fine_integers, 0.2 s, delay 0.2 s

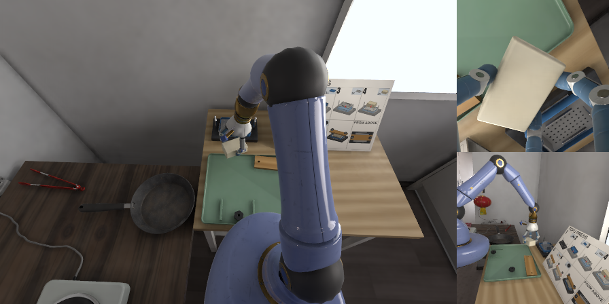R 518 150 98, 3 18 -98, 91 39 10, 61, tips 0 -50 147, 28 18 149, -28 18 149. Base. Camera 12 154 773, 56 2 -83, 3 -100 0
51827,14970,9757,-16738,-25586,-2577,6148,0,-4986,14707,2801,1812,14928,-2758,1811,14866,0,0,0

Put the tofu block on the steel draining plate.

62139,14318,10759,-20476,-23093,-2969,4649,0,-4087,14646,2524,1297,14837,-2388,1238,14734,15,23,4
